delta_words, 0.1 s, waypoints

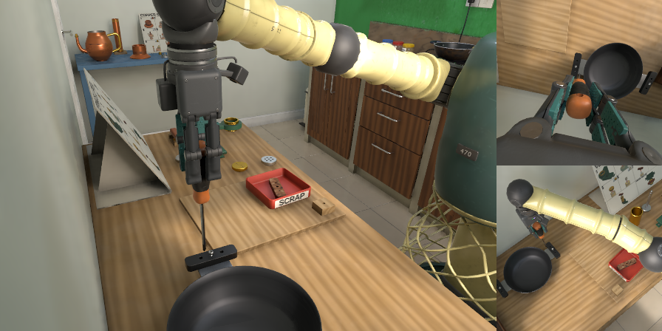R -72 254 491, 0 100 2, 36 2 -93, 31. Base. Camera 531, 0 46 89, 100 0 0

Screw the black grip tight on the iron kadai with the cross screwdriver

R right 1 down 1 away 2 tipaway 0 close 10 B500500500
